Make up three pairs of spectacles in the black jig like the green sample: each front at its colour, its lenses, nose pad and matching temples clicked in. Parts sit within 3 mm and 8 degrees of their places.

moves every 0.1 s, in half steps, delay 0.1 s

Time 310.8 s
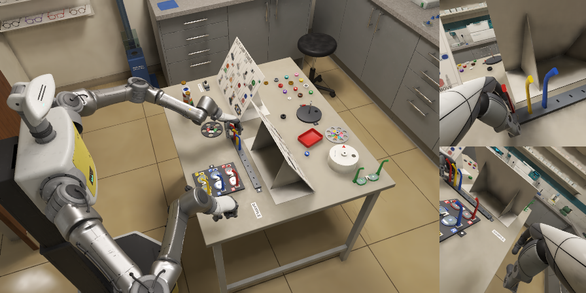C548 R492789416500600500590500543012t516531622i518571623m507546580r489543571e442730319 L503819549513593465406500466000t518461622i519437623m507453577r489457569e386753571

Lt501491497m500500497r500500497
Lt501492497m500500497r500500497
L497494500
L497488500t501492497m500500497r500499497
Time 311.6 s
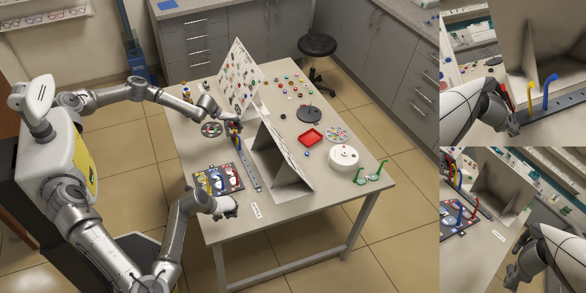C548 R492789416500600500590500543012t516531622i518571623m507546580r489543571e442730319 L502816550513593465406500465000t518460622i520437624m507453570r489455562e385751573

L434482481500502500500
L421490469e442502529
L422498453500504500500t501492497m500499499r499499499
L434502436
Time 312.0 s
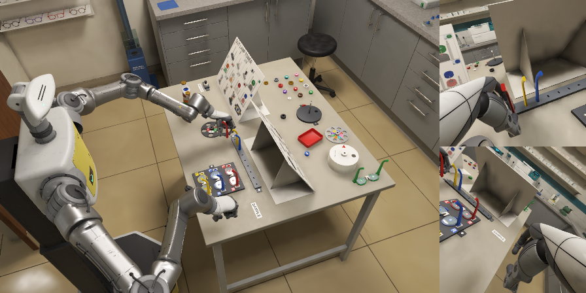C548 R491789416500600500590500543012t516531622i518571623m507546580r489543571e442730319 L491812546513593466406501466000t518460622i520437624m507452568r489454561e375751579

L453502421498504501500
L471500412
L490500411
L509498417498502501500
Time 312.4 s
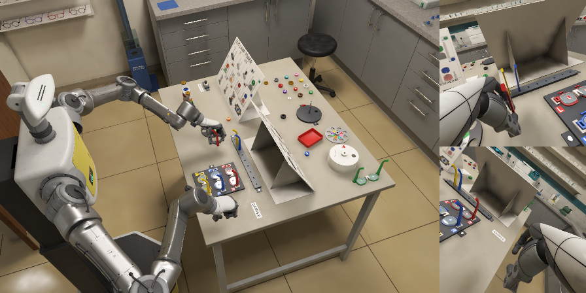C548 R491789416500600500590500543012t516531622i518571623m507546580r489543571e442730320 L481813531513593465405501468000t518460622i520437624m507451567r488454560e369757578

L526498424498504501500e553516464
L539498435e561510461
L548500443500502500500e561510458
L547500449e557510456
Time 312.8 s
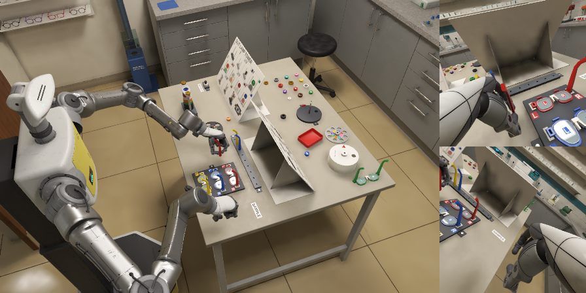C548 R492789416500600500590500543012t516531622i518571623m507546580r489543571e442730320 L484813517511593464405500469000t518460622i520437624m507451567r488454560e378761571

L537500456e548510460
L521504465
L510506476
hold
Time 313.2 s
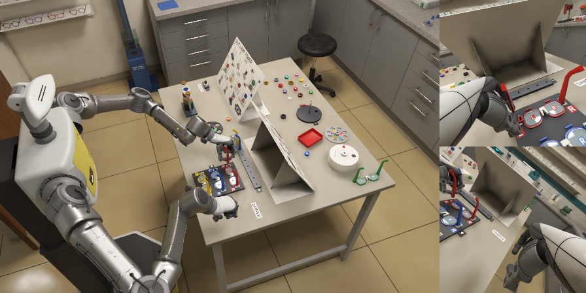C548 R492789416500600500590500543012t516531622i518571623m507546580r489543571e442730320 L494813507511593464405499470000t518460622i520437624m507451567r488454560e388763564

hold
hold
hold
hold
L497500500500494500500
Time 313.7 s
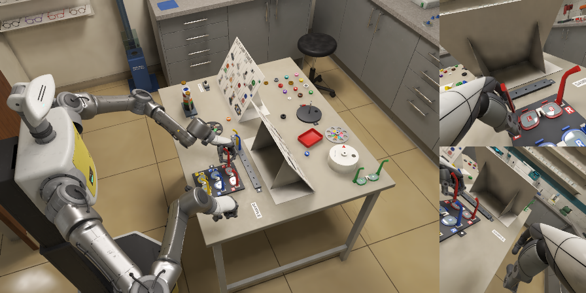C548 R492789416500600500590500543012t516531622i518571623m507546580r489543571e442730319 L494814504511593464405500470000t518460622i520437624m507451567r488454560e388764563

L494504499500486500500
L494506499500484500500
L497506500502488499500
L497508500
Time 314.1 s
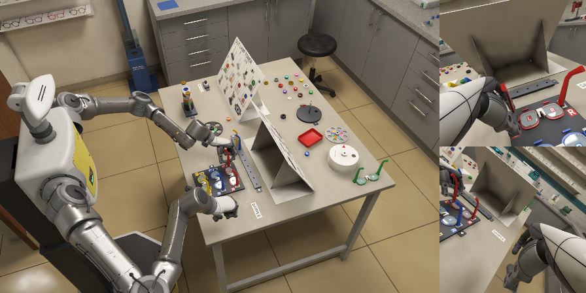C548 R492789416500600500590500543012t516531622i518571623m507546580r489543571e442730319 L494815504514593465407500463000t518460622i520437624m507451567r488454560e388767561

L497508500
hold
hold
hold
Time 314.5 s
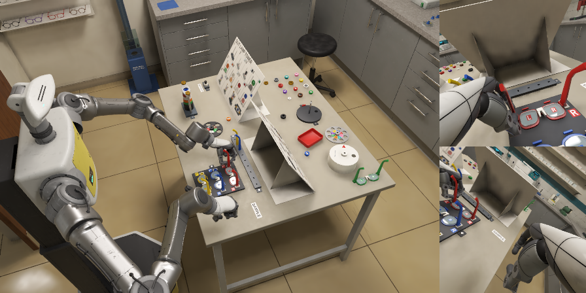C548 R492789416500600500590500543012t516531622i518571623m507546580r489543571e442730319 L494817504515593466408500460000t518460622i520437624m507451567r488454560e388768560

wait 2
Lt502486495i502514493m500500501r501500501
L498500501t503478490i504522487
L498504501t503476489i504523485
L498508501t503476489i504522486
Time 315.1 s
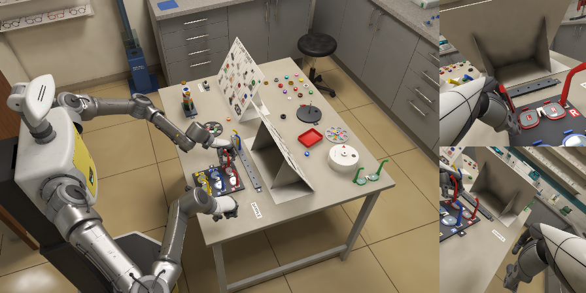C548 R492789416500600500590500543012t516531622i518571623m507546580r489543571e442730319 L494817504515593466408500460000t518460622i519438623m507451568r489454561e388768560

L498510501t503476489r500500499
L498514501t503476489
L498518501t503476489
L498522501t503476490m500500499
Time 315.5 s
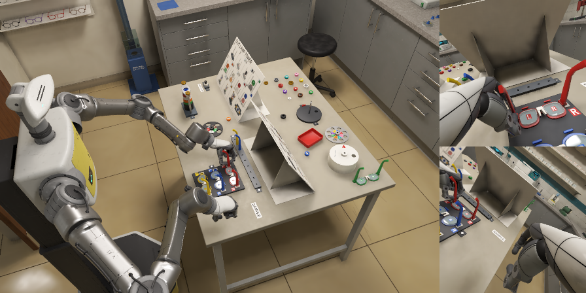C548 R491789416500600500590500543012t516531622i518571623m507546580r489543571e442730320 L494818504515593466408501460000t518461621i520438623m507451568r489454560e387769559

L498526501498500501500t503476490
L497528502t503475490
Lt503475490
Lt503475490
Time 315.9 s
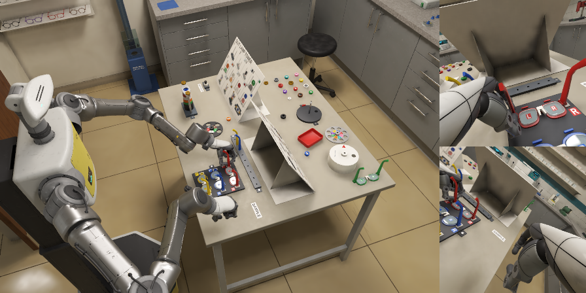C548 R491789416500600500590500543012t516531622i518571623m507546580r489543571e442730320 L494819504516593466408501461000t518461621i520439622m507451567r489454560e387770559

Lt503475490
L496524501t503475490
Lt503475489i503521488
Lt503475489
L496522501t502481493i502516492
L496518501t501493498i501506498
L496512501t500501500i500500501
L496506501i500499500
L496500501
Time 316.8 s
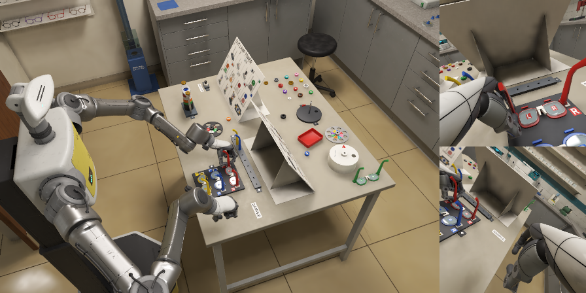C548 R491789416500600500590500543012t516531622i518571623m507546580r489543571e442730320 L495819504515593466408500461001t518462621i521439622m507451567r489454560e387770559

L496494501t500501500i500499499
Lt499503500i499497500
Lt499506500i498494500m500501504r500501503
L497498500t499505501i498493501m500502507r500501506
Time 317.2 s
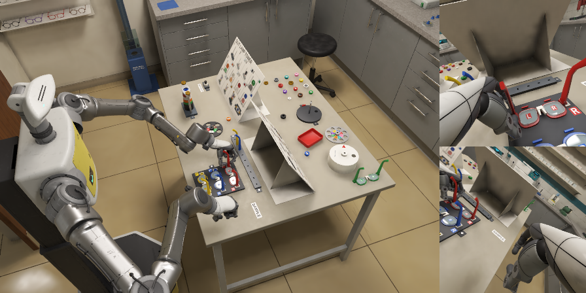C548 R491789416500600500590500543012t516531622i518571623m507546580r489543571e442730319 L494819504515593466408500460005t517465621i520436622m507451567r489454560e387770559

Lm500501509r500501507
Li499498501m500501508r500501506
Lm500500506r500501505
Lr500501504
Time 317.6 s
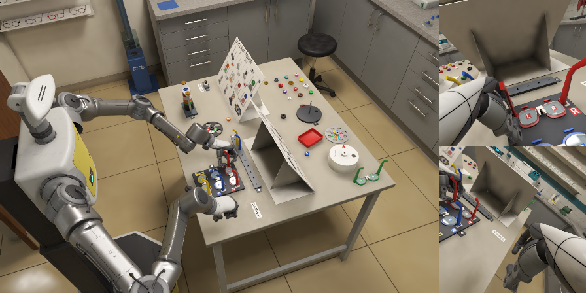C548 R492789416500600500590500543012t516531622i518571623m507546580r489543571e442730319 L494819504515593466408500460011t516469622i518430623m507453576r489455567e387770559

L497498502
L493496515e498490511
L487494529e490486520
L471492546e472484533
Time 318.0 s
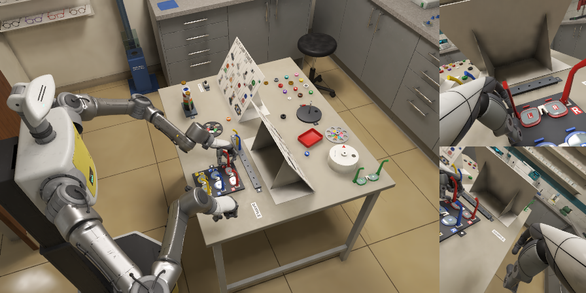C548 R492789416500600500590500543012t516531622i518571623m507546580r489543571e442730319 L494819505515593466408500460012t516469622i518429623m507453580r489456571e387769560

L454492563e454484546
L440496578500502500500e437480556
L437496587e431474558
L460498598e446464551
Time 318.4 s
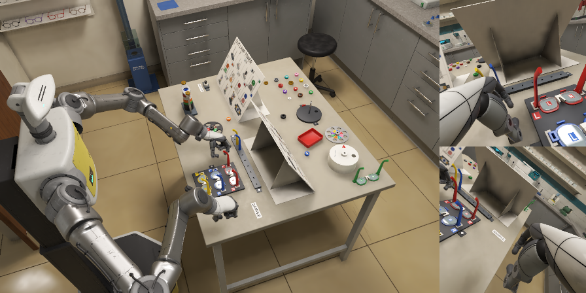C548 R491789416500600500590500543012t516531622i518571623m507546580r489543571e442730319 L484818520515593466408500461012t516469622i518429623m507453580r489456571e377766569

L489498604500502500500
L524498598
L547498582500502500500
L561498557500502500500
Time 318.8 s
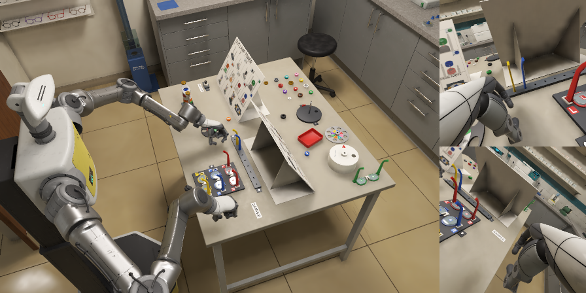C548 R491789416500600500591500543012t516531622i518571623m507546580r489543571e442730319 L484818540514593466407500462012t516469622i518429623m507453580r489456571e369758578

L569496537500502500500
L570498521
L564500513e565488468
L543508498502500499500
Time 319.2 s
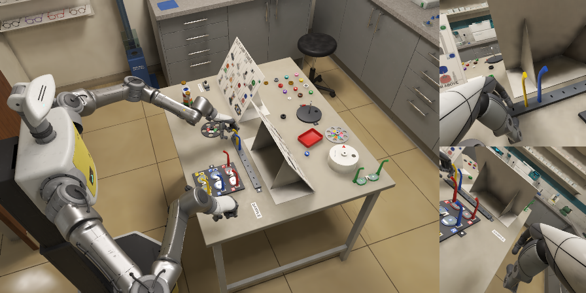C548 R492789416500600500590500543012t516531622i518571623m507546580r489543571e442730320 L497818547513593465407499464012t516469622i518429623m507453580r489456571e380754575

L522512486
L507510485
hold
hold
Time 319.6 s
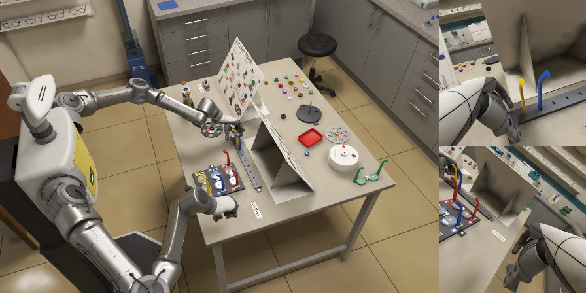C548 R492789416500600500590500543012t516531622i518571623m507546580r489543571e442730319 L504820546513593465407500464012t516469622i518429623m507453580r489456571e387754571

L497500500
hold
hold
hold
L501498492
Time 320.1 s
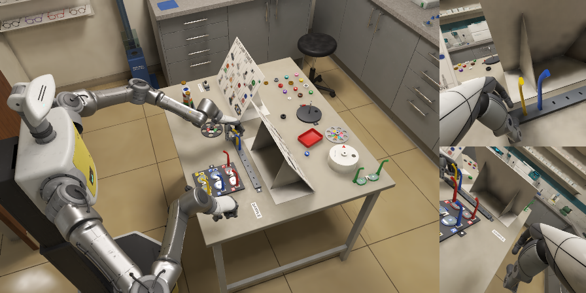C548 R492789416500600500590500543012t516531622i518571623m507546580r489543571e442730319 L504820546514593465407500464012t516469622i518429623m507453580r489456571e387754570

L504498485
L505498479500502500500
L505498479
L505496479
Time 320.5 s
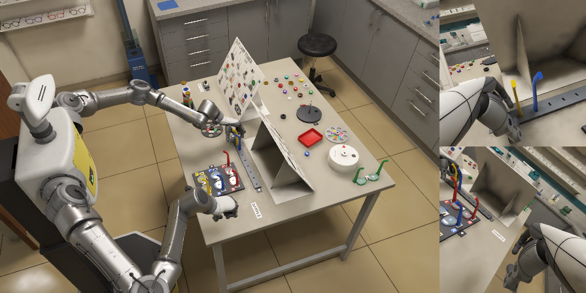C548 R492789416500600500590500543012t516531622i518571623m507546580r489543571e442730319 L505820543513593465407500464012t516469622i518429623m507453580r489456571e388755569

L504496482
L502498489
hold
hold
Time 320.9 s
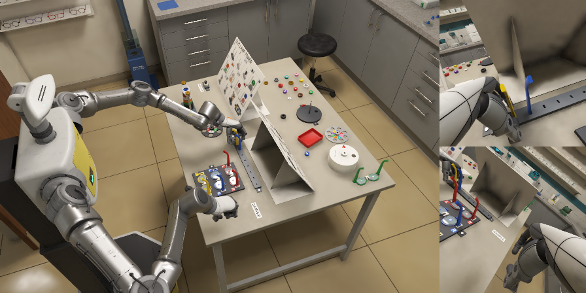C548 R492789416500600500590500543012t516531622i518571623m507546580r489543571e442730319 L506820540513593465407500464012t516469622i518429623m507453580r489456571e389756568

Lt500499500i500501500
Lt501495500i501504500
hold
Lt501495500i500504500
Lt501495500i500504500
Li500504500
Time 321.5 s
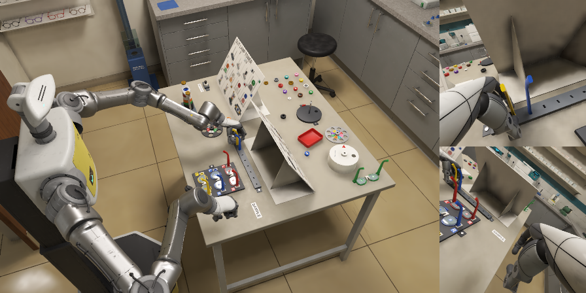C548 R492789416500600500590500543012t516531622i518571623m507546580r489543571e442730319 L506820540513593465407500464005t517465622i519433623m507453580r489456571e389756568

Lt501495500i501504500
Lt500499500i500500501
Lt500497499i500503499
L497498500t501494498i501506497m500500497r500500497
